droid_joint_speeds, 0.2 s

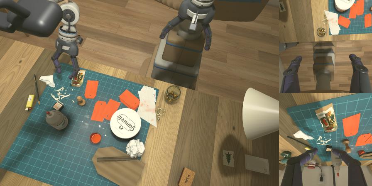R joints 77 73 -103 112 -40 -36 36, 427 -444 94, 53 -10 -84, 19 98 0, 40, tips 0 -29 146, 0 27 146. L joints 118 -14 -92 91 -80 26 -73, 283 -29 280, 0 0 -100, 0 -100 0, 126, tips 0 75 146, 0 -74 147. Torso joints 509. Camera 709 -76 716, -42 -8 -90, -29 96 4

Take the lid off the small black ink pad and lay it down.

[-0.58, 0.12, 0.10, 0.07, 1.26, -0.44, 1.19, 0.65, 0.000, 0.000, 0.000, 0.000, 0.000, 0.000, 0.00, 0.00, 0.00, 0.00, 0.00, 0.00, 0.00, 0.00, 0.000, 0.000, 0.000, 0.000, 0.000, 0.000, 0.000]
